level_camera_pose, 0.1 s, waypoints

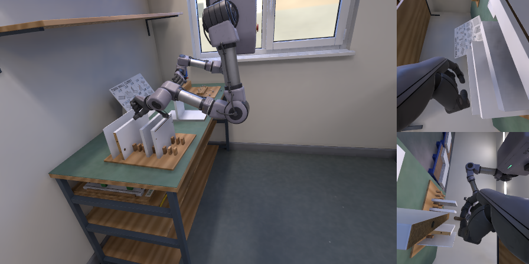R -207 398 1361, -62 48 -62, 59 -23 -77, 0, tips 15 38 107, 21 53 109, 5 45 63, -12 43 56, -28 40 51. L -359 392 968, -82 57 -1, 15 21 -96, 6, tips 16 -31 108, 22 -62 110, 5 -43 74, -11 -40 66, -27 -38 59. Base. Camera 1417, -5 47 88, 99 11 0
R448600590438548438559477423000t500500500i500500500m500500500r500500500l500500500 L410598492418557499515521404006t500500500i500500500m500500500r500500500l500500500 B500500500

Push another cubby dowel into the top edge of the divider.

R448599590t502505498i499492495r500499500 L410598492418557499516522404007t500501500
